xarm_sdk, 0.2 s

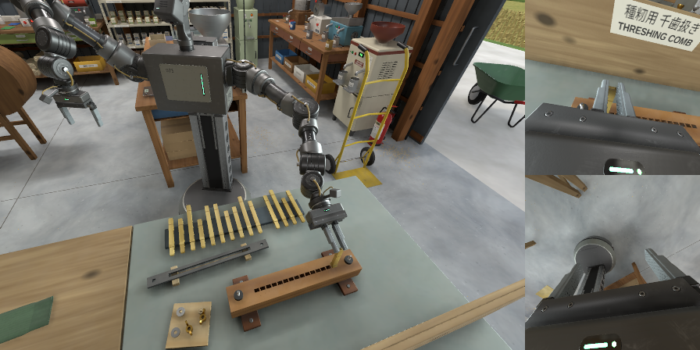R 409 -333 270, 0 0 -100, 0 -100 0, 110. L 799 642 163, 88 38 -30, 39 -92 -3, 15. Base. Camera 1182 439 769, -74 -5 -67, -9 100 3
right.set_servo_cartesian([408.9, -332.7, 270.3, -180.0, 0.0, 0.0])
right.set_gripper_position(850)
left.set_servo_cartesian([798.7, 642.2, 162.5, -173.7, -72.6, 16.9])
left.set_gripper_position(114)
base.move(0.0, 0.0, 0.0)

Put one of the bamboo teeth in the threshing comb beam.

right.set_servo_cartesian([408.9, -332.6, 270.3, -180.0, 0.0, 0.0])
left.set_servo_cartesian([798.8, 642.3, 163.0, -173.9, -72.6, 17.1])
left.set_gripper_position(199)
